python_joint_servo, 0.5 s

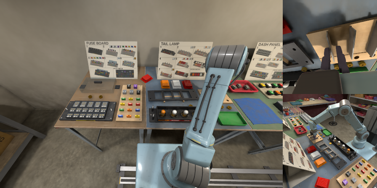R joints 16 39 -27 92 4 63 -68, 518 -301 40, 0 0 -100, 0 -100 0, 15. Torso joints 431. Base. Camera 18 186 576, 66 1 -76, 2 -100 0
arm.servo_j([0.271, 0.684, -0.479, 1.612, 0.076, 1.100, -1.180])
arm.gripper.move(0.015)
torso.move(0.431)
base.move(0.000, 0.000, 0.000)

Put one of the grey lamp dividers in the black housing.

arm.servo_j([0.277, 0.693, -0.476, 1.608, 0.079, 1.097, -1.183])
arm.gripper.move(0.000)
